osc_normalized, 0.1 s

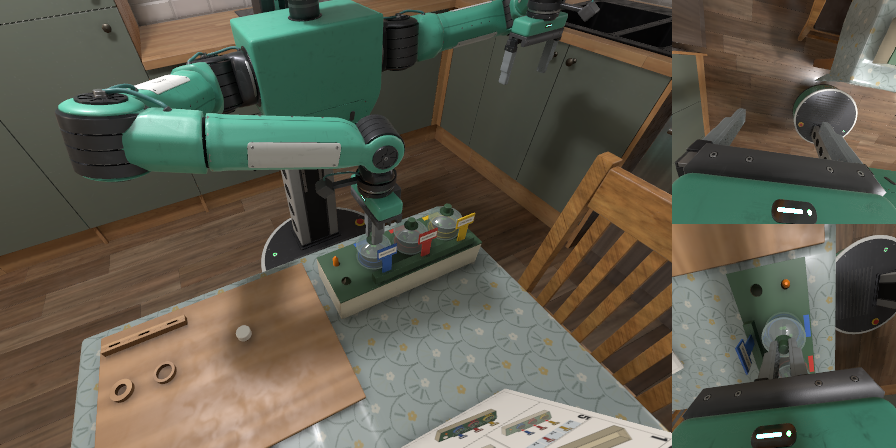R 512 -66 136, 0 0 -100, -100 2 0, 14. L 337 442 286, 0 1 -100, 0 -100 -1, 110. Camera 913 -303 635, -66 26 -71, 42 91 -6

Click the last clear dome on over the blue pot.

[0.001, 0.000, -0.019, 0.000, 0.000, 0.000, 1.00, 0.000, 0.000, 0.000, 0.000, 0.000, 0.000, -1.00]
